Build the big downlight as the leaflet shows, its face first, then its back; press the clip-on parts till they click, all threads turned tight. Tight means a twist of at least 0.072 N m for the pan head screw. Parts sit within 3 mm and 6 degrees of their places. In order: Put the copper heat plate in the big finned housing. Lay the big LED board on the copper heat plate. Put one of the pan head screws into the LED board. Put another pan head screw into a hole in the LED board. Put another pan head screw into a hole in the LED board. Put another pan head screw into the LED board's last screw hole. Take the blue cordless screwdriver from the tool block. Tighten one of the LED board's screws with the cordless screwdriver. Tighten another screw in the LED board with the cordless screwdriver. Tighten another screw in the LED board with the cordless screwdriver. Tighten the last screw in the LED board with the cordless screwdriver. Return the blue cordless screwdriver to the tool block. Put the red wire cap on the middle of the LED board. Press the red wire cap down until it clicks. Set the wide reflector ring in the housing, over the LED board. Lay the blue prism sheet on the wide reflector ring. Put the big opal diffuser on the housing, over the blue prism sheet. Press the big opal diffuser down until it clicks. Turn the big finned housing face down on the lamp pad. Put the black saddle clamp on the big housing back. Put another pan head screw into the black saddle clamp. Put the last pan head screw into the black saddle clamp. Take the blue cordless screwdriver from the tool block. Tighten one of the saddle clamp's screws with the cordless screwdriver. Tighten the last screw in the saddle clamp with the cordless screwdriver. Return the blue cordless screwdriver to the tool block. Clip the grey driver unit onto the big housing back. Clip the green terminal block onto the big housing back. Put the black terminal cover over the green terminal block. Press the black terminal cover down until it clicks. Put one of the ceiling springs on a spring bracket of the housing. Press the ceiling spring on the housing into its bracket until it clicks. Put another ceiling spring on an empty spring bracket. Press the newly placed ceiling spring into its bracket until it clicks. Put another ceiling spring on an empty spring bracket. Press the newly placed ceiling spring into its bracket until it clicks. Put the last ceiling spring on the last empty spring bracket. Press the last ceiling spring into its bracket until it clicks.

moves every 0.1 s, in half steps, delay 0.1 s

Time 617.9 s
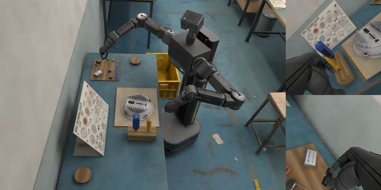C546 R436815648499600500408499461003t513528604i514549605m505538553r491536547l482535543e509761712 L556792496500600500599500511025t513487605i513435605m505464563r492466555l482467550e652764497

R580474388499470499500
R582480387500470497500
R582482387499470499500e469478463
R583486388499470499500e463478455
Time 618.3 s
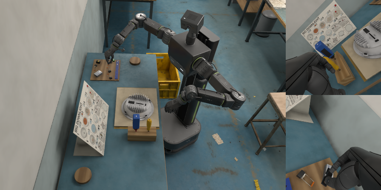C546 R449811629500600500416500446003t513528604i514549605m505538553r491536547l482535543e505760708 L556792496500600500599500511025t513487605i513435605m505464563r492466555l482467550e652764497

R582486390499470499500
R583490388499470499500
R583492388499470499500
R582496390499470499500
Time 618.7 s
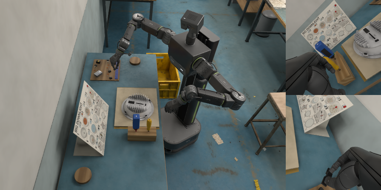C546 R463809610500600500426500432003t513528604i514549605m505538553r491536547l482535543e498756699 L556792496500600500599500511025t513487605i513435605m505464563r492466555l482467550e652764497

R582498390499470499500e456480417
R582500390499470499500e457478407
R582502390500470500500
R582504390500470500500
